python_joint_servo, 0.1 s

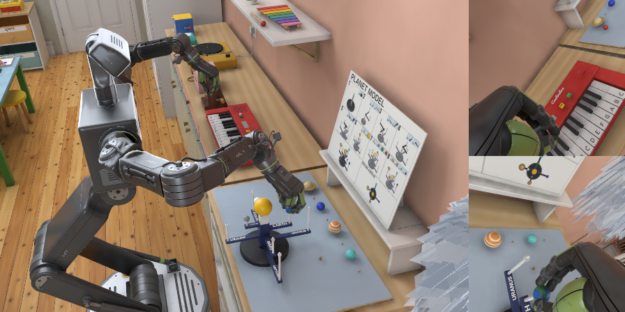R joints 120 63 -122 111 64 -82 95, 492 -369 937, 0 0 -100, 71 -71 0, 14, tips 14 31 124, 24 59 126, 6 61 125, -10 43 56, -22 42 51. L joints 131 86 -109 125 95 -71 16, 391 312 1015, 0 0 -100, -91 42 0, 0, tips 15 -43 124, 24 -51 125, 5 -51 125, -10 -41 61, -22 -40 55. Torso joints 344. Base. Camera 134 -1364 1802, 17 82 -54, 97 -23 -5
right.servo_j([2.103, 1.092, -2.130, 1.941, 1.115, -1.433, 1.652])
right.gripper.move(0.014)
right.move_thumb(0.014, 0.031, 0.124)
right.move_index(0.024, 0.059, 0.126)
right.move_middle(0.006, 0.061, 0.125)
right.move_ring(-0.010, 0.043, 0.056)
right.move_little(-0.022, 0.042, 0.051)
left.servo_j([2.293, 1.504, -1.910, 2.174, 1.661, -1.233, 0.271])
left.gripper.move(0.000)
left.move_thumb(0.015, -0.043, 0.124)
left.move_index(0.024, -0.051, 0.125)
left.move_middle(0.005, -0.051, 0.125)
left.move_ring(-0.010, -0.041, 0.061)
left.move_little(-0.022, -0.040, 0.055)
torso.move(0.344)
base.move(0.000, 0.000, 0.000)

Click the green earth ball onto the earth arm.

right.servo_j([2.104, 1.090, -2.127, 1.936, 1.118, -1.434, 1.649])
right.gripper.move(0.001)
right.move_thumb(0.014, 0.030, 0.124)
right.move_index(0.024, 0.060, 0.126)
right.move_middle(0.006, 0.062, 0.125)
right.move_ring(-0.010, 0.043, 0.055)
right.move_little(-0.021, 0.042, 0.051)
left.servo_j([2.293, 1.505, -1.911, 2.175, 1.660, -1.232, 0.271])
left.move_thumb(0.015, -0.045, 0.123)
left.move_index(0.024, -0.049, 0.125)
left.move_middle(0.006, -0.049, 0.124)
left.move_little(-0.021, -0.040, 0.054)
